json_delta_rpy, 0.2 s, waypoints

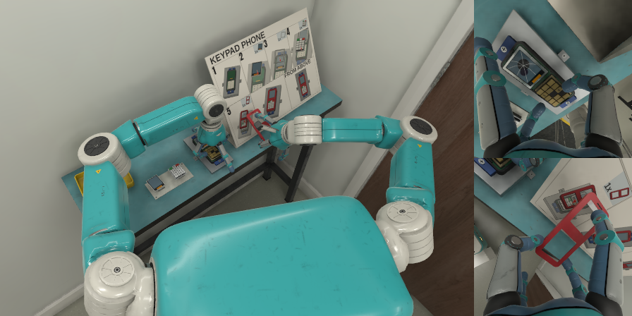R 470 -133 69, 58 21 -79, 42 -90 8, 42, tips 0 -28 123, 75 0 121, 0 28 123, -75 0 121. L 477 44 30, 0 0 -100, 46 -89 0, 39, tips 0 26 111, 97 0 108, 0 -26 111, -97 0 108. Base. Camera -126 124 855, 56 -15 -82, -20 -98 4

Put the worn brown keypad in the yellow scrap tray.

{"right": {"position": {"x": 0.6, "y": 0.0, "z": -0.5}, "grip": 0.21, "thumb": {"thumb_x": 0.0, "thumb_y": 17.7, "thumb_z": -7.1}, "index": {"index_x": -0.3, "index_y": 0.0, "index_z": 0.1}, "middle": {"middle_x": 0.0, "middle_y": -25.5, "middle_z": -11.5}, "ring": {"ring_x": 0.3, "ring_y": 0.0, "ring_z": 0.1}}, "left": {"position": {"x": 1.1, "y": -0.2, "z": -7.9}, "rotation": {"roll": 0.3, "pitch": -0.7, "yaw": -0.5}, "thumb": {"thumb_x": 0.0, "thumb_y": -0.3, "thumb_z": -0.5}, "index": {"index_x": 0.1, "index_y": 0.0, "index_z": 0.2}, "middle": {"middle_x": 0.0, "middle_y": 0.4, "middle_z": -0.3}, "ring": {"ring_x": -0.1, "ring_y": 0.0, "ring_z": 0.2}}, "base": {"forward": 0.1, "left": 0.0, "turn_left": 0.1}}
